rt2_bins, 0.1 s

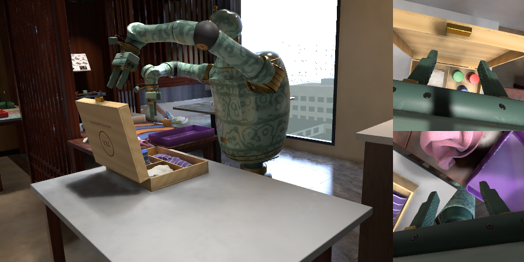R 395 -323 178, 0 0 -100, -40 -91 -1, 68. L 632 83 368, 50 15 -85, 28 -96 0, 68. Base. Camera 806 1317 437, -36 -91 -21, -93 37 -5

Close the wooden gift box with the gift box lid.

0 128 128 128 128 128 128 97 136 133 129 129 127 129 97 128 128 128
